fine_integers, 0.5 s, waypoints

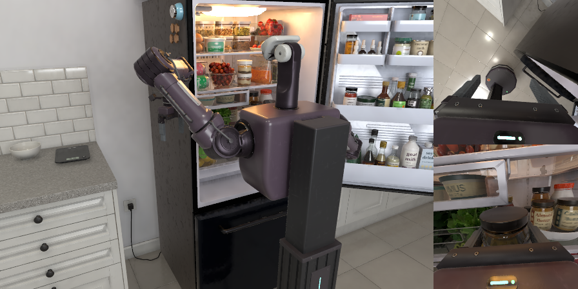R 661 -250 1134, 100 0 -1, 0 -100 0, 83. L 456 249 1158, 0 0 -100, 54 -84 0, 110. Camera -762 672 1572, 84 -43 -34, -46 -89 0
66147,-24955,113429,-22337,-58,-22086,8322,45576,24875,115822,-30135,-8811,72,11000

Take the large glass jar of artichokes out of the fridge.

58612,-19178,112255,-21449,-1664,-21380,7330,45539,24961,114736,-31222,-3257,33,11000
